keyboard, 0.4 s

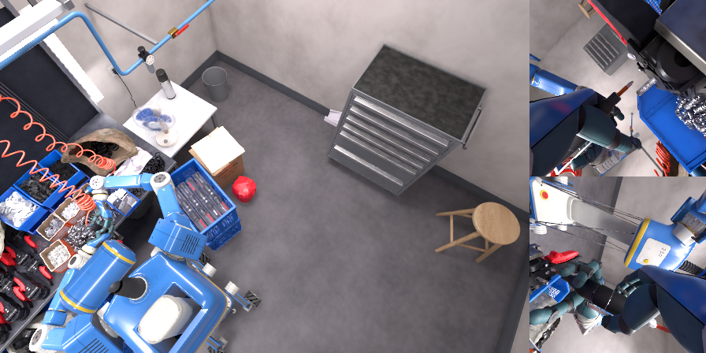R -839 1357 344, -52 36 -78, 83 -3 -56, 37, tips 15 19 124, 21 72 125, 4 71 125. L -851 1426 397, -21 2 98, -98 0 -21, 40, tips 26 -14 127, 23 -72 127, 4 -66 119. Base. Camera 1559, -1 91 42, 100 1 0

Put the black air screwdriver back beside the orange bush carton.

R> x15 L> z56 thumb -5 9 -2 index -2 -9 -3 middle 0 -13 0
